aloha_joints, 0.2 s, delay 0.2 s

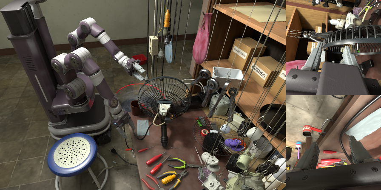R joints 40 -15 67 100 108 1 -100, 341 -418 60, 36 -28 -89, 73 68 7, 70. L joints -37 8 32 97 -34 -43 -68, 464 -216 315, 51 -85 -14, -6 13 -99, 50. Torso joints 180. Camera 280 -1108 915, 16 75 -64, 98 -20 0
[-0.638, 0.136, 0.554, 1.693, -0.586, -0.749, -1.191, 0.53, 0.690, -0.257, 1.178, 1.751, 1.893, 0.009, -1.748, 0.74, 0.180]

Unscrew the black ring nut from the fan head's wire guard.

[-0.608, 0.168, 0.530, 1.645, -0.695, -0.734, -1.241, 0.53, 0.630, -0.308, 1.238, 1.745, 1.516, -0.100, -1.206, 0.74, 0.181]
